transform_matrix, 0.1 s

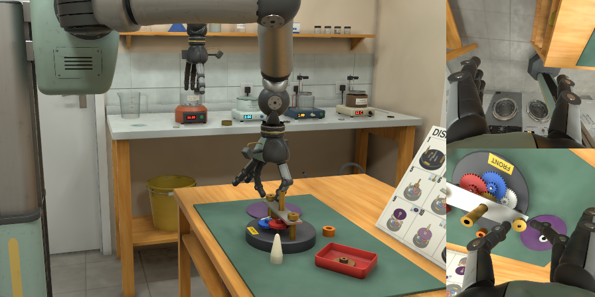R 493 -147 951, -1 0 -100, -47 88 0, 32, tips 0 -26 145, 23 101 131, 0 24 147, -23 100 131. L 441 430 1165, 0 0 -100, 0 -100 0, 126, tips 0 76 145, 23 -74 147, 0 -74 147, -23 -74 147. Base. Camera 59 -1200 1320, 28 94 -22, 96 -28 1
right matrix: -0.880 -0.475 -0.008 0.493 -0.475 0.880 0.000 -0.147 0.007 0.004 -1.000 0.951; gripper: 0.032; thumb: 0.000 -0.026 0.145; index: 0.023 0.101 0.131; middle: 0.000 0.024 0.147; ring: -0.023 0.100 0.131
left matrix: 1.000 0.000 -0.002 0.441 0.000 -1.000 -0.002 0.430 -0.002 0.002 -1.000 1.165; gripper: 0.126; thumb: 0.000 0.076 0.145; index: 0.023 -0.074 0.147; middle: 0.000 -0.074 0.147; ring: -0.023 -0.074 0.147
base: 0.000 0.000 0.000

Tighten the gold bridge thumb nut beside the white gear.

right matrix: -0.579 -0.815 -0.008 0.493 -0.815 0.579 -0.006 -0.148 0.009 0.003 -1.000 0.951; gripper: 0.033; index: 0.023 0.103 0.129; middle: 0.000 0.025 0.146; ring: -0.023 0.102 0.129
left matrix: 1.000 0.000 -0.001 0.441 0.000 -1.000 -0.001 0.430 -0.001 0.001 -1.000 1.165
